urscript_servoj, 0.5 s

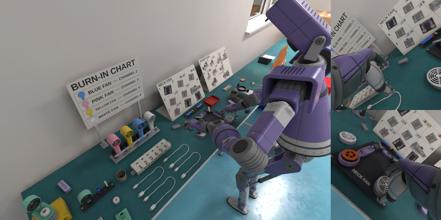R joints 35 28 -72 121 -8 -83 65, 312 -3 42, 0 -1 -100, 98 19 0, 62, tips 16 8 125, 24 85 125, 6 85 125, -10 42 58. L joints 2 74 -30 124 -21 -48 88, 398 335 108, 37 14 -92, -93 -2 -37, 67, tips 15 -6 124, 24 -87 125, 6 -88 125, -10 -40 66. Torso joints 498. Base. Camera -23 918 899, 56 -51 -65, -70 -71 -5
servoj([0.6035, 0.4901, -1.2609, 2.1195, -0.1387, -1.4546, 1.1341]) # right
rq_move(90) # right
set_thumb([0.016, 0.008, 0.125]) # right
set_index([0.024, 0.085, 0.125]) # right
set_middle([0.006, 0.085, 0.125]) # right
set_ring([-0.010, 0.042, 0.058]) # right
servoj([0.0346, 1.2868, -0.5191, 2.1693, -0.3741, -0.8406, 1.5333]) # left
rq_move(78) # left
set_thumb([0.015, -0.006, 0.124]) # left
set_index([0.024, -0.087, 0.125]) # left
set_middle([0.006, -0.088, 0.125]) # left
set_ring([-0.010, -0.040, 0.066]) # left
set_torso([0.498])
set_base([0.000, 0.000, 0.0000])

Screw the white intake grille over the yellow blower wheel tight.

servoj([1.1009, 0.7174, -1.5908, 2.0136, 0.7169, -0.7333, 0.1683]) # right
rq_move(83) # right
set_thumb([0.015, 0.007, 0.125]) # right
set_index([0.024, 0.087, 0.125]) # right
set_middle([0.006, 0.087, 0.125]) # right
set_ring([-0.010, 0.040, 0.065]) # right
servoj([0.0350, 1.2864, -0.5198, 2.1679, -0.3729, -0.8395, 1.5327]) # left
set_base([0.000, 0.000, -0.0001])
